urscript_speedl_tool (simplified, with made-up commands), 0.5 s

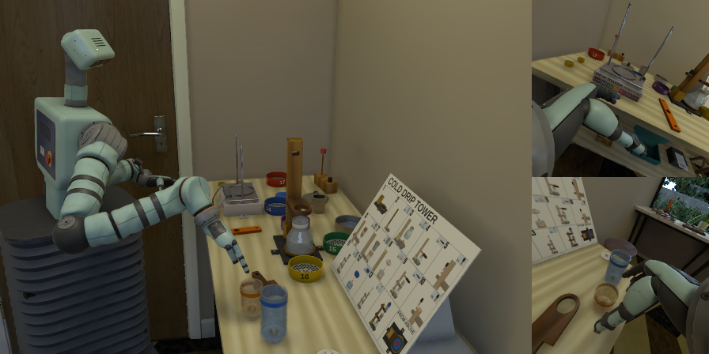R -63 625 1106, 40 90 16, 36 0 -93, 61, tips 13 -11 103, 13 89 104, 6 37 62. L -322 694 1699, 59 39 -71, -74 -11 -67, 81, tips 13 10 103, 18 -89 104, 3 -90 105. Base. Camera 1570, 0 35 94, 100 0 0

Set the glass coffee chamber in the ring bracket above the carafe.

right: speedl(in_tool([-0.022, 0.050, 0.030, -0.06, 0.06, 0.14]), a=5)
right: rq_move(63)
right: set_thumb([0.000, 0.000, 0.000])
right: set_index([0.000, 0.000, 0.000])
right: set_middle([0.000, 0.000, 0.000])
left: speedl(in_tool([0.000, 0.000, 0.000, 0.00, 0.00, 0.00]), a=5)
left: rq_move(0)
left: set_thumb([0.000, 0.000, 0.000])
left: set_index([0.000, 0.000, 0.000])
left: set_middle([0.000, 0.000, 0.000])
set_base([0.000, 0.000, 0.000])
